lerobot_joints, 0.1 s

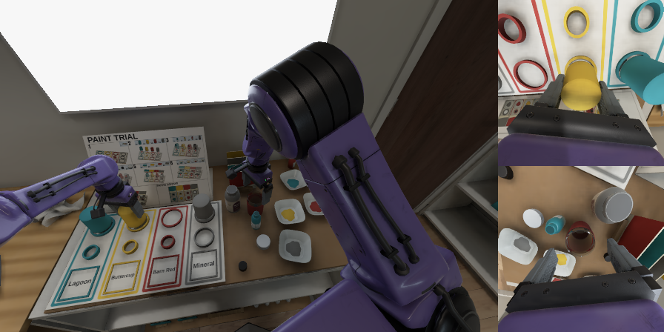R joints 143 -16 -12 109 44 -47 67, 484 -260 140, 1 0 -100, 99 17 1, 94. L joints 106 6 32 53 -17 -73 9, 642 153 92, 0 0 -100, 57 82 0, 61. Torso joints 765. Base. Camera 122 -38 684, 63 -34 -70, -47 -88 0
{"right_j1.pos": 143.0, "right_j2.pos": -15.6, "right_j3.pos": -11.9, "right_j4.pos": 108.6, "right_j5.pos": 43.5, "right_j6.pos": -46.7, "right_j7.pos": 67.0, "right_grip.pos": 100, "left_j1.pos": 106.1, "left_j2.pos": 6.0, "left_j3.pos": 32.3, "left_j4.pos": 52.9, "left_j5.pos": -17.2, "left_j6.pos": -73.1, "left_j7.pos": 9.5, "left_grip.pos": 65, "t1.pos": 765.0, "forward.pos": 0.0, "left.pos": 0.0, "turn_left.pos": 0.0}

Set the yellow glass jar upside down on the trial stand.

{"right_j1.pos": 141.6, "right_j2.pos": -14.9, "right_j3.pos": -11.5, "right_j4.pos": 108.5, "right_j5.pos": 42.9, "right_j6.pos": -44.8, "right_j7.pos": 66.6, "right_grip.pos": 100, "left_j1.pos": 106.2, "left_j2.pos": 6.1, "left_j3.pos": 32.2, "left_j4.pos": 53.3, "left_j5.pos": -17.4, "left_j6.pos": -72.7, "left_j7.pos": 9.5, "left_grip.pos": 59, "t1.pos": 765.1, "forward.pos": 0.0, "left.pos": 0.0, "turn_left.pos": 0.0}
